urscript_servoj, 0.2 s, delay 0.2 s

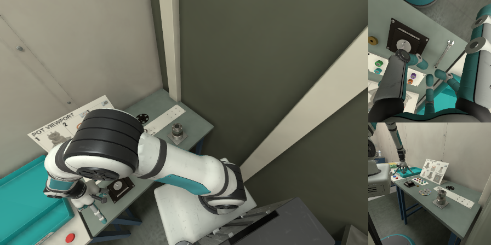R joints -65 38 103 0 39 -20, 284 488 126, 0 0 -100, 8 100 0, 22, tips 0 -19 133, 112 -36 130, 11 15 132, -11 16 133, -110 -35 132. Torso joints 807. Camera 9 160 884, 55 -24 -80, -40 -92 0
servoj([-1.1401, 0.6614, 1.7986, -0.0006, 0.6751, -0.3453])
rq_move(220)
set_thumb([0.000, -0.019, 0.133])
set_index([0.112, -0.036, 0.130])
set_middle([0.011, 0.015, 0.132])
set_ring([-0.011, 0.016, 0.133])
set_little([-0.110, -0.035, 0.132])
set_torso([0.807])

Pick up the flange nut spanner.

servoj([-1.2036, 0.7402, 1.6709, 0.0007, 0.7269, -0.6645])
set_index([0.113, -0.037, 0.129])
set_little([-0.113, -0.037, 0.128])
